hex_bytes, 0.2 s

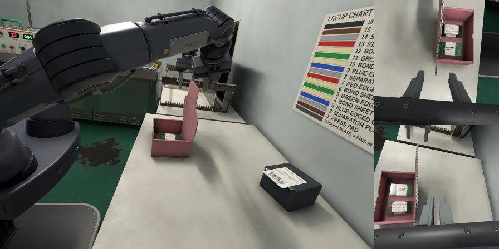R 90 116 666, 13 73 67, 94 -30 14, 8. L 22 177 892, 4 90 -43, -99 -2 -13, 45. Base. Camera 392, 5 37 93, 99 -14 0

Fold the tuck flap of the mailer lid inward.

8138088137F9806805EEE8027F97F97F980E810982800800800
